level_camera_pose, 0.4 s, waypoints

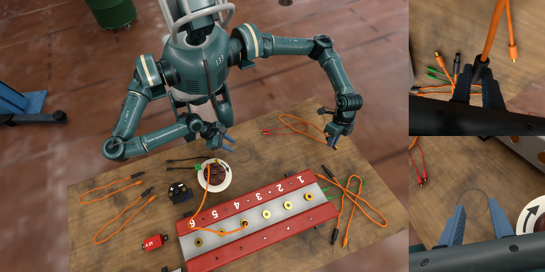R 63 778 322, 69 70 -17, -18 -6 -98, 35. L 510 812 336, 7 93 -37, 88 11 45, 15. Base. Camera 1711, -6 90 43, 100 7 0
R516694331569570483482494402035 L627703334507593463588511545015 B500500500

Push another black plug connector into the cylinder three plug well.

L612684338486595473564530571000
